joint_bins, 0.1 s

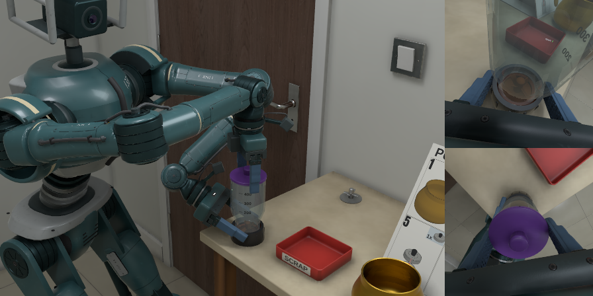R joints 102 2 -93 81 -77 90 -143, 430 71 160, -1 0 -100, 67 -74 0, 82. L joints 92 11 -130 125 -159 101 -43, 429 71 31, 88 10 -47, 12 -99 0, 78. Torso joints 385. Base. Camera 903 -986 781, -41 81 -43, 89 45 -1

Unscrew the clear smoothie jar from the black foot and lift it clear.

131 127 130 125 130 131 127 163 128 128 128 128 128 127 128 240 128 128 128 128
